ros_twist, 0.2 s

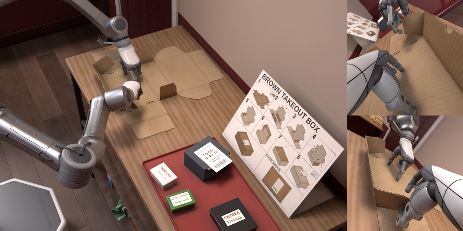R 631 -155 57, 20 22 -96, 62 73 29, 22, tips 15 24 122, 17 77 123, 7 47 80, -11 43 71. L 693 15 17, 1 -1 -100, -12 99 -1, 62, tips 10 3 133, 16 -102 135, 7 -47 75, -11 -44 66. Base. Camera 162 -1462 1333, 32 64 -70, 89 -45 -1

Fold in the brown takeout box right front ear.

right_twist: {linear: {x: 0.030, y: 0.139, z: 0.007}, angular: {x: 0.06, y: 0.15, z: 0.87}}
right_gripper: {position: 0.021}
right_thumb: {thumb_x: 0.000, thumb_y: 0.006, thumb_z: 0.000}
right_index: {index_x: 0.000, index_y: 0.000, index_z: 0.000}
right_middle: {middle_x: 0.000, middle_y: 0.000, middle_z: 0.000}
right_ring: {ring_x: 0.000, ring_y: 0.000, ring_z: 0.000}
left_twist: {linear: {x: 0.000, y: 0.000, z: 0.000}, angular: {x: 0.00, y: 0.00, z: 0.00}}
left_gripper: {position: 0.046}
left_thumb: {thumb_x: -0.005, thumb_y: 0.010, thumb_z: 0.000}
left_index: {index_x: 0.000, index_y: -0.020, index_z: 0.000}
left_middle: {middle_x: 0.000, middle_y: 0.000, middle_z: 0.000}
left_ring: {ring_x: 0.000, ring_y: 0.000, ring_z: 0.000}
cmd_vel: {linear: {x: 0.000, y: 0.000}, angular: {z: 0.00}}
